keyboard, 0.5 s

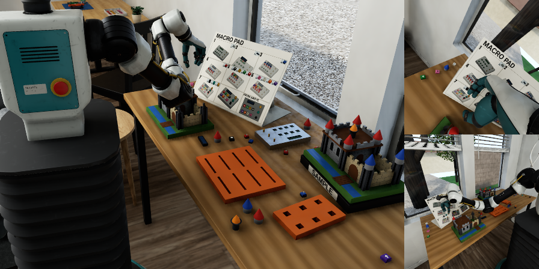R -40 549 1549, -4 100 2, 76 2 65, 37, tips 15 21 124, 24 73 125, 7 73 125, -10 40 66, -22 39 59. Base. Camera 728, 0 50 87, 100 0 0

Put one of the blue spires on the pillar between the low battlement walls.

> d11 f18 w13 k1 e3 l1 x1
